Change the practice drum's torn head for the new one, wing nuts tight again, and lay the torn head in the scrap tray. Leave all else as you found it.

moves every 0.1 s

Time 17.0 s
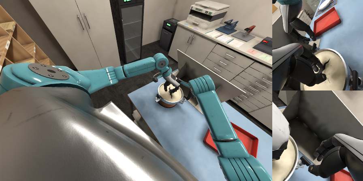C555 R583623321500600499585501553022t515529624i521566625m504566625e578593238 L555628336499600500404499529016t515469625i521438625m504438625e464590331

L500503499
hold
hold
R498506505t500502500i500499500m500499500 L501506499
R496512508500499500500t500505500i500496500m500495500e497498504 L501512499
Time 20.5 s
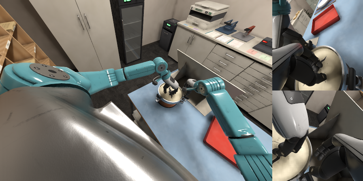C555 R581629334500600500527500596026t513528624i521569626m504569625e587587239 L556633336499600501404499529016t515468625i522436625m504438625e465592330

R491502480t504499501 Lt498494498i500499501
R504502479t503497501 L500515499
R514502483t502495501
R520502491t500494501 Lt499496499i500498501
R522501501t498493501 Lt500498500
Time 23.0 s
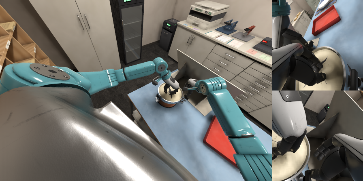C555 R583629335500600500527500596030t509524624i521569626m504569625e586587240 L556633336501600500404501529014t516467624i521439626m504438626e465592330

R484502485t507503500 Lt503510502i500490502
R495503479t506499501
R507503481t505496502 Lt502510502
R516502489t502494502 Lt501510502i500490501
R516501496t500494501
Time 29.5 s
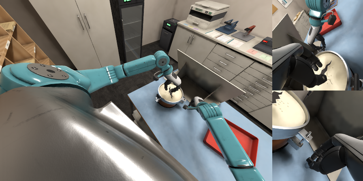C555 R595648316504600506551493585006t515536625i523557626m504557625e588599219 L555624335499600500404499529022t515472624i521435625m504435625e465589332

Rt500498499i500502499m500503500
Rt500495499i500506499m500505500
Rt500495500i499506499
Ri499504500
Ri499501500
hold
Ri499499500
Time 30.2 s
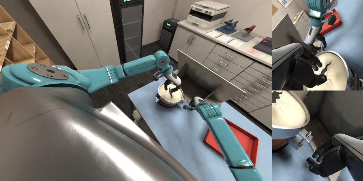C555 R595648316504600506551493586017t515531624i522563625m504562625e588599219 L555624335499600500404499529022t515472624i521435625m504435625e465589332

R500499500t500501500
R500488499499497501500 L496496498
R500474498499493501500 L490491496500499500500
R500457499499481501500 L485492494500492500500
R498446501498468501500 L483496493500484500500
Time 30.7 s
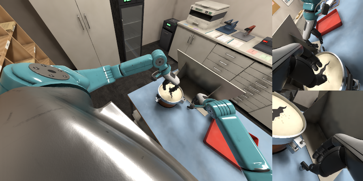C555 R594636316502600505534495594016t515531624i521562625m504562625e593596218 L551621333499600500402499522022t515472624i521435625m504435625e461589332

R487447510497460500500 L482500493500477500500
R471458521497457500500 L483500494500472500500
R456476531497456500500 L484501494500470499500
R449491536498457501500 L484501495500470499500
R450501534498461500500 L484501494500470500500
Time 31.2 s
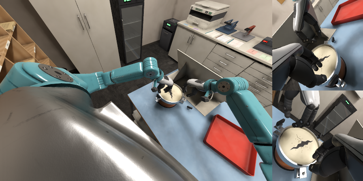C555 R576621329500600501460499592016t515532624i521562625m504562625e596581234 L542621330500600500404500472022t515472624i521435625m504435625e450595327

R457506529499466499500 L485502494500471500500
R473515518499474499500 L489505495500478500500
R488521508500483500500 L492507497500488500500
R498517502500492500500e491497508 L497506498500495500500
Re499497503 L499503499
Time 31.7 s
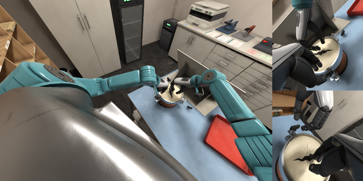C555 R566628335501600499432501573016t515532624i521562625m504562625e584576249 L538623328500600500415501447022t515472624i521435625m504435625e448600321

hold
hold
hold
R500508500 L502506494500501500500t500494500i500504500m500504500
R500514500e499499501 L504512490500502500500
R500516499e500498502 L503514492m500504500
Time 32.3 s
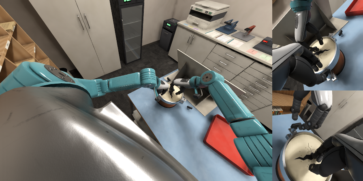C555 R566631335501600499432501573016t515532624i521562625m504562625e584575249 L538626326500600500415500448015t515468624i521437625m504438625e448601320

R501514500e498499502 L501512497500497501500t500496500i500504500m500504500
R500512500e496501502 L501507500500479500500t500499500i500502500m500501500
R500515499e496502502 L502503502500460500500t501490497i500506498m500503499
R501515499e497504500 L503501504500449500500t502480492i500512495m500506497
Ri500502501e498506499 L502501504500447500500t503476491i499513495m500509497
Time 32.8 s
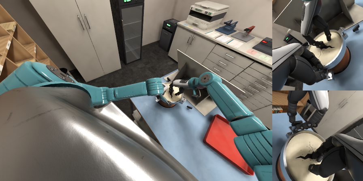C555 R566633336501600500432501573016t515530624i521561625m504562625e584574252 L539629326500600500447500415008t513465624i521445623m505439625e458608311

L502500505500452500500t506475490i499510496m500511496
Ri500503501 L501500506500459501500t509474489m500514494e540508467
Rt499502500 L499501505500475501500t511476490i500503499m500513495e526506473
L499501503500490501500t509478491i500502499m500510495
Ri500504501 Lt505482493i500506498m500507497
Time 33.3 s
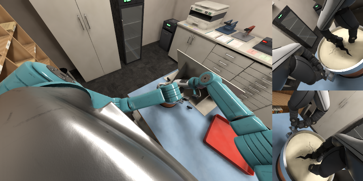C555 R566633336501600499432501573016t516530624i521561625m504562625e584574251 L539629327500600500502500400004t516462623i520445623m505442625e473611298

Rt499503500 Lt502485494m500505497
Lt501486495m500505498
Ri500505501 L500501502500501500500t501493498i500504499m500502499
Rt498503500 L501501502500503500500t500499500i500500499m500501500
L501501502500506500500t500501500i500499500m500499500
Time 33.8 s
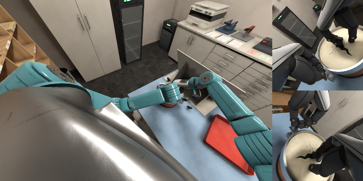C555 R566633336501600499432501573016t516531625i521562625m504562625e584573251 L539629327500600500499500400006t517464624i521444623m504442625e473611298

L501501503500509500500i500498500m500498500
L502501504500512500500t500501499i500498500m500497500
L502501505499513500500t500502499i500497500m500496500
Ri500505502 L502501506499513500500t500510500i500490501m500491500
L502501506500513500500t499512500
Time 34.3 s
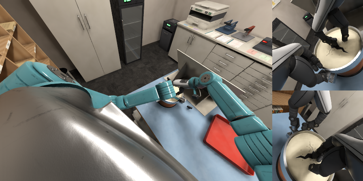C555 R566633336501600499432501573016t516531625i521561625m504562625e584573251 L540629329500600500478500403020t517471624i521437624m504435625e468611301

L505501507500510500500t498511500i500492501
Rt497503499 L510501509500505500500t499504501i500496501m500498501
L512501514t499500501
L507501518t500498500
Ri501507501 L498501520t501494500
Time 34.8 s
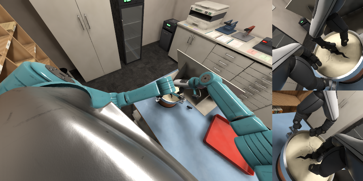C555 R566633336500600500432500573016t515531625i521561625m504562625e584574251 L543629334500600500471500404036t515482625i521431625m504431626e469610305

R501516499 L488501519t501492499
L481501511t499491499
L477501501t496493499
Ri500506502 L481502490t494498500
L490502482t494501500e490503494
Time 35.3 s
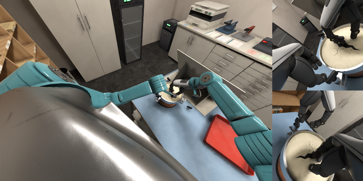C555 R566633336501600499432501573016t516531624i521562625m504562625e584574251 L535629334500600500471501404023t516469623i521431625m504431626e462610305

L502502480t496504501
Ri500507502 L512502483t498506501
Rt496504500 L519502490t500507501
Rt496504499i500508502 L522501500t501507501
L520500510t503505501
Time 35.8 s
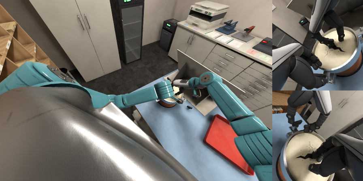C555 R566633336501600499432501573016t515531625i521562625m504562625e584574252 L542629329500600500471500404031t510477624i521431625m504431626e467611303

L514500519t505503500
L504501523t506499500
Ri500509502 L494501523t505496499
L485501518t503493499
Rt498502500i501509502 L479501509t500491499
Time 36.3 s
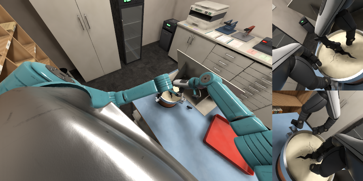C555 R566633336500600500432500573014t514533624i521561625m504562625e583574251 L540629337500600500471500404034t523480624i521431625m504431626e467610306

L478501500t496491499
Rt498501500i501509502 L481503489t492496500
Rt498500500i500510502 L491503481t491501500e491504494
Rt499500500 L503503479t493505501
L513502484t495507501
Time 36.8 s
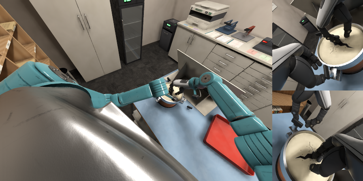C555 R566633336500600500432500573014t514533624i521561625m504562625e584574251 L536629330500600501471501404024t512470623i521431625m504431626e462611304

L520501492t499507501
Rt500499501 L521501502t501507501
Ri500511503 L519501511t504505501
L512501519t506502501
Rt500498501 L502501523t507498501
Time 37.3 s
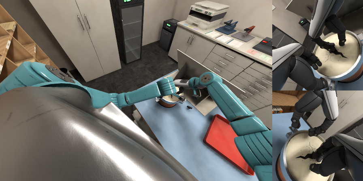C555 R566633336500600500432500573014t514533624i521561625m504562625e584574251 L544629333500600500471500404037t513483625i521431625m504431626e470610304

Ri500512502 L492501521t506494500
L483501516500500500500t503491500
Rt501497501 L478501507t500490499
Rt501496501 L477501498t495491499
Ri501511502 L483503487t492497499
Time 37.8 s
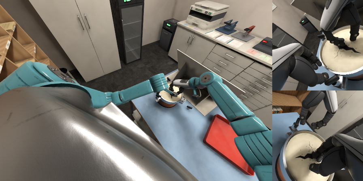C555 R566633336500600500432500573015t515533624i521563625m504562625e584574251 L536628336500600500471501404023t520470624i521431625m504431626e463610305

L494503480t491502500e494503493
Rt501496500i501510502 L506503481t493505500e504502494
L515502488t496507501e513501496
L515501495t499508501
L509501499t503507501
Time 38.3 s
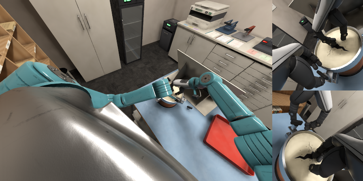C555 R566633337500600500432500573016t515531624i521562625m504562625e584574251 L539628329500600500471500404029t508475624i521431625m504431626e465611303

Rt500502500i500501501m500499500 Lt506505501
Rt501509498i499495499m500497499 Lt507503501
Rt502515495i499491497m500495498 Lt507501501
Rt502516495i499490497 Lt507500500
Rt501509497i500493498 Lt506498500
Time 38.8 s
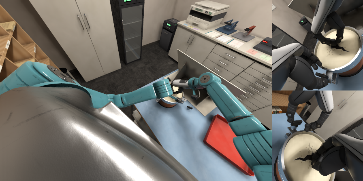C555 R565634337499600501432499573000t516543620i520555622m504557623e583574251 L540629329500600500471500404033t515479625i521431625m504431626e466611303

Rt499488504i501507503m500505502 Lt506497500
Rt499488504i501509504m500506503 Lt501497500
Rt499488504i501510504m499507503 Lt498498500
Rt499488503i501511503m499506503 Lt497499500
Rt499488503i501511503m499506503 L500501500500501500500t498498500i500502500m500503500
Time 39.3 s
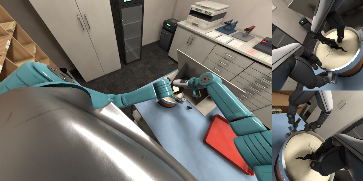C555 R566633337500600501432499573006t516538622i521558624m504561624e584574251 L540629329500600500471500404030t516476625i521431625m504431626e466611303

Rt498487503i501512503 L497500497500507500500t499495500i500505500m500506500
Rt498487503i501512503 L494500494499513500500t499495500
Rt498486503i501513503m500506503 L495500495499511500500t500495500i500505500m500506500
Rt498486503 L498501499500505500500t500495500i500505500m500506500
Rt498485503i501512503 Lt500495500i500505500m500506500
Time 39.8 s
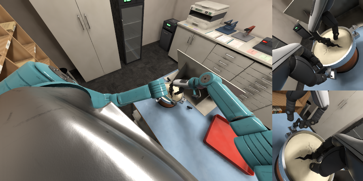C555 R566633337500600501432499573012t516534624i521561625m504562625e584574251 L538628327500600500458500409015t515469625i521438625m504440626e461611304

Ri500512503 Lt500495500i500505500m500506500
Rt498486503 L501501502500496500500t500495500i500505500m500506500
Rt498486502m500505502 L501501502500491500500t500495500i500506500m500506500
L501501501499488500500t500495500i500506500m500500499
L501500500499488501500t500495498i500503498m500502498
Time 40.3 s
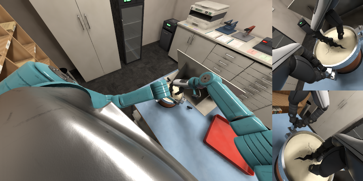C555 R566633337500600501432499573019t515530625i521564626m504564626e584574251 L538628327500600500470500405005t515464625i521444627m504444626e463611302

Rt499489502i500509502 L501496500500492501500t501486495i500509496m500506497
L500490501t502477490i499514493m500510495
Rt499490502i500508502m500503501 L498485503500503500500t503475489i499516493m500511495
Rt499491502 L494484506500508500500t503475489i498517493
Rt499491501i501507501m500502500 L483491513501515500500
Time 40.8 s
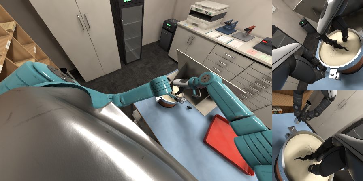C555 R566633337500600500432500573020t515530625i521564626m504565626e584574251 L535622328500600501467501406002t515462624i520444625m503446625e465611303

R502516496m499501500 L471500520501522499500e447492520
R502510496t499491501m499500500 L463513523501529499500e425485520
R502501496t499492501i500506501m500499500e507496497 L463524523501533499500e416475516
R502491497m500498500e510491498 L474536515502534498500
R500481498t501500500i500502500 L488545506501533497500
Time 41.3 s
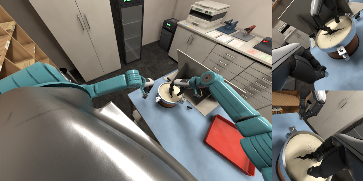C555 R566630335501600499432501573030t514522626i521570627m504564626e586572250 L520633337503600503422504437001t516462624i518444625m503447625e431602311

R499475499t501507499i500495499m500498499 L496546501501526498500t502477490i502518492
R501476500t501508498i500493498 L499540501501518498500
R501485501t501507499i500494499 L500531500500510499500
R500495500 L499523500
L500513500
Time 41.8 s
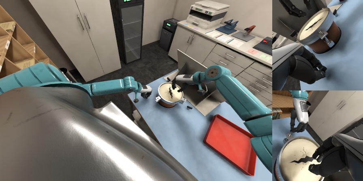C555 R566622335501600499432501573017t515531625i521563626m504563625e589568249 L519650337505600503410506456002t516462624i521444625m503446625e424598312

R500500500 L500505500
Lt501476489
hold
hold
Lt500486495i500510496m501505497
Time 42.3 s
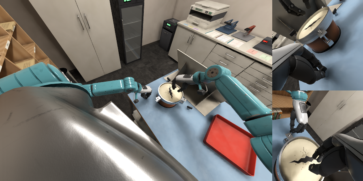C555 R566622335501600499432501573016t515531625i521562626m504563625e589568249 L519650337505600503410506456002t515462624i521444625m503446625e424598311

Lt500499500i500501500m500501500
Lt500501500i500499500m500499500
Lt500501500i499498500m500499500
Lt500501500i500498500m500498500
Lt500502500i500497500m500498500
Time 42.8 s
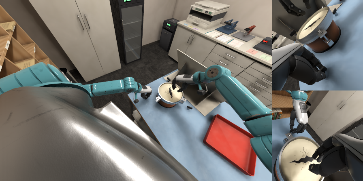C555 R566622335501600499432501573016t515531625i521562626m504563625e589568249 L519650337505600503410506456007t515465624i521442626m503444626e424598311

Lt500508500i500493500m500490499
Lt500508500
Lt500505500i500495500m501493500
hold
hold
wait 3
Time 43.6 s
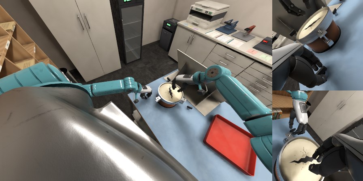C555 R566622335501600499432501573016t515531625i521562626m504563625e589569249 L519650337505600503410506456022t515472624i521435626m504434626e424598311

R498499498 L500493500
R493496496 L500477500
R490496494500504500500 L500460500
R490498494500514500500 L500448500499498501500
R493502495500523500500 L507446505499497502500
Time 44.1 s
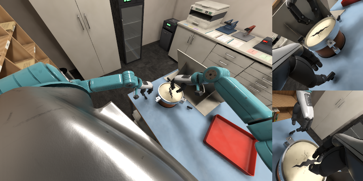C555 R563621333501600499439501579016t515531625i521562626m504563625e592569246 L519635337505600503411506455022t515472624i521435626m504434626e423594316

R495503496500527500500 L522452513499497502500
R496505498500528501500 L537466523499497501500
R497506499500528501500e503503496 L548484531499497501500
R498506499500528500500 L553495534499497502500
R499505500500528500500 L555499535
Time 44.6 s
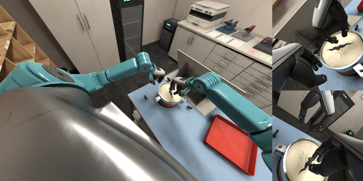C555 R561623332501600499483501599016t515531625i521562626m504563625e595571243 L538621349502600501413502450022t515472624i521435626m504434626e448595326

R499506500500528500500 L553500533500498501500
R499506500501528500500 L547501530500497501500
R500507500500525500500 L538503524
R500509500500516500500 L527508517
R500509500500508500500 L516510511501499500500
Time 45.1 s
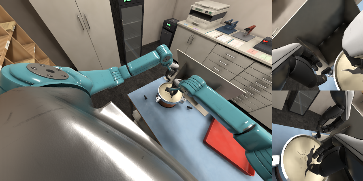C555 R561627332500600499527501596016t515531625i521562626m504563625e590576244 L560622363499600499415499448022t515472624i521435626m504434626e473590329

R499505499500503500500
L502502502
L500501500500500499500
hold
R500501501 L500501499t500497500i500503500m500503500
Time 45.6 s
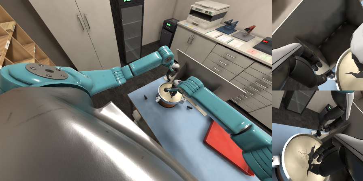C555 R561628332500600499529501596016t515531625i521562626m504563625e589577244 L562623365500600500415500447022t515472624i521435626m504434626e474590329

R500507501 L501506496t500494500i500506500m500506500
R500513500 L503512492
R501516499 L502514493t500495500i501505500m500505500
R501515500 L501513497500498500500t500497499i500504499m500502499
R500513500 L501508500500481500500t501488496i500509497m500505498
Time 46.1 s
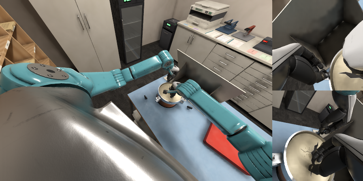C555 R561633332500600499529501596017t515530625i521562625m504563625e588579244 L563628362500600500416500446009t515465624i521442626m504441625e475592327

R500515499 L502504502500461500500t500499500i500502500m500501500
R501516499 L503502503500450500500t501495499i500503499m500503499
Rt502501500i500501500 L502502504500447500500t503488496i500505498m500507497
Rt502502500 L501502505500451500500t505483494i499508496
L500502505500458501500t509485495i499505498
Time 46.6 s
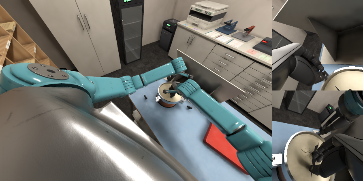C555 R560633333499600499529501596017t514530624i521562625m504563625e587580245 L564629363501600499479500402007t509466624i521450623m504438626e489594318

Rt503502500 L499502504501473501500t510486496i500501500m500509497
Rt503502500 L499502503501488501500i500502500m500509497
Ri500502501 Li500506498m501506498
Rt504503500 Lt503489496
Lt502491497i500504498m500503498
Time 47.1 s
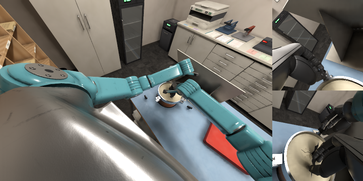C555 R560633333499600499529501596017t514530624i521561625m504562625e587579245 L564629364500600501503501400004t516464624i521446624m504442625e496592315

L500501501499501500500t501495499i500502499m500502499
Rt505504500 L501502501499502500500t500499500i500501500m499500500
Ri500503501 L501502502499505500500t500501500i499500500m500499500
L501502503500509500500t500502500i500499500m500499500
L501502504500512500500t500502500i500498500m500498500e489501508
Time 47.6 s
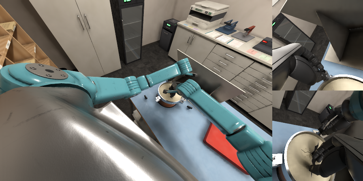C555 R560633333499600500529501596017t514530625i521561625m504562625e587580245 L564629364500600500493500400008t516466624i521444625m504440625e494593316

Rt506504499 L502502505500513500500t500503500i500497500m500497500
Ri500503500 L502501506500513500500t500508500i500490500m500492500
Rt506505499i500504500 L502501506500513500500t500511500i500489501m500492500
Rt506505500i500504501 L505501507500511500500t500510500i500490501
L510501509t500504500
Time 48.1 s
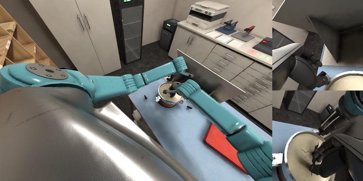C555 R561633333499600499529501596016t514531624i521562625m504562625e588580245 L565629367500600500472500404030t515477624i521432625m504431625e489593320

L511501513
Rt507504500 L507501518t500498500
L499501521t500495500
L489501519t500493500
L481501512500500500500t499492500
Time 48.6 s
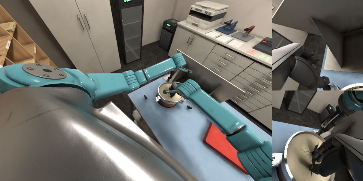C555 R560633333499600499528501596016t515532625i521563625m504563625e587580245 L565629374500600500472500404031t519477625i521431626m504431626e491589322

L477501502t497493499
L480503491t495497499
L489503482t495501500
Rt507504499 L501503479t496504500
L511503482t497506501
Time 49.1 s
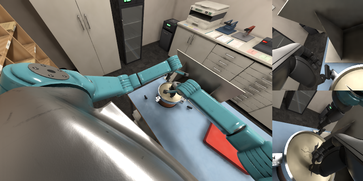C555 R561633333499600499529501596016t515531625i521562625m504563625e588579245 L560629367500600500472500404023t513470623i521431626m504431626e484595321

L518502490t499507501
L522501499t501507501
Rt505503499 L521501509t504506501
L515501517t506503501
Rt503502500 L505500521t506499500
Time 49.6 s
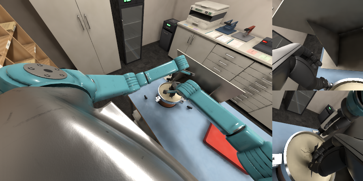C555 R561633333499600501529500596012t520534623i521561625m504562625e587580244 L568629369500600500472500404036t513482625i521431626m504431626e492591320

Rt501500501 L494500522t505496500
Rt499499501i501505502m501501501 L486501518t503493499
L479501510t500491499
Rt497498501i501505502 L478502500t497491499
Rt496497501 L480503489t493495499e478513500
